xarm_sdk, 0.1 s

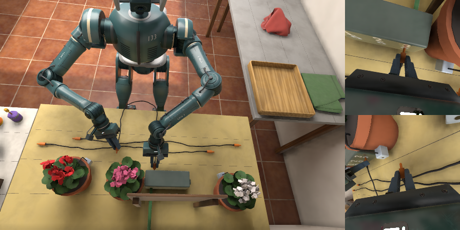R 546 -84 52, 50 42 -76, -2 -87 -49, 13. L 628 104 53, 50 0 -87, -1 -100 -1, 13. Base. Camera 833 79 966, -46 11 -88, 0 99 12
right.set_servo_cartesian([546.4, -83.7, 51.6, -146.9, -25.4, -17.0])
right.set_gripper_position(103)
left.set_servo_cartesian([628.5, 103.7, 53.5, -179.3, -29.7, -1.1])
left.set_gripper_position(103)
base.move(0.0, 0.0, 0.0)

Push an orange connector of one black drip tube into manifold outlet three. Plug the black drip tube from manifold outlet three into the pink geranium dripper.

right.set_servo_cartesian([546.4, -83.7, 51.4, -146.9, -25.4, -17.0])
right.set_gripper_position(2)
left.set_servo_cartesian([634.2, 104.0, 53.4, -179.3, -29.8, -1.1])
left.set_gripper_position(3)
base.move(0.1, 0.0, 0.0)
